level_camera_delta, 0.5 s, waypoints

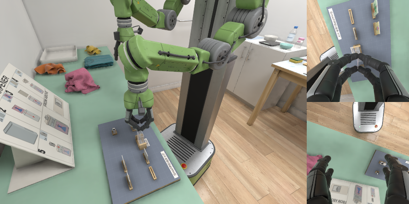R -116 269 694, 0 100 0, 69 0 -73, 126, tips 18 -74 147, 18 74 147, -18 74 147, -18 -74 147. L -43 385 394, 0 100 0, -99 0 -15, 0, tips 18 7 145, 18 -5 146, -18 -6 146, -18 6 146. Base. Camera 512, 1 59 81, 100 -1 0

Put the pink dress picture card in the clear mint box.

L503512502499485500501t500492497i500511495m500512495r500488494 B500500500
